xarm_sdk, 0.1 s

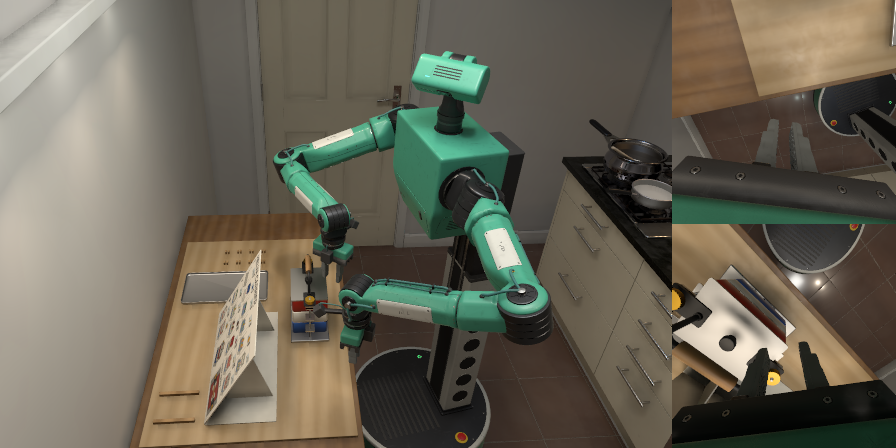R 410 81 237, 1 0 -100, -70 72 0, 35. L 439 397 241, 0 0 -100, -55 -83 0, 14. Base. Camera 760 1292 1308, -23 -79 -57, -96 27 2
right.set_servo_cartesian([410.2, 81.1, 237.0, -179.7, 0.4, -135.8])
right.set_gripper_position(271)
left.set_servo_cartesian([439.1, 397.4, 241.3, -180.0, -0.1, -33.6])
left.set_gripper_position(108)
base.move(0.0, 0.0, 0.0)

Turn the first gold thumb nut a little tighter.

right.set_servo_cartesian([404.3, 59.9, 237.2, -180.2, 0.0, -114.3])
left.set_servo_cartesian([438.9, 397.4, 241.5, -180.0, -0.1, -33.6])
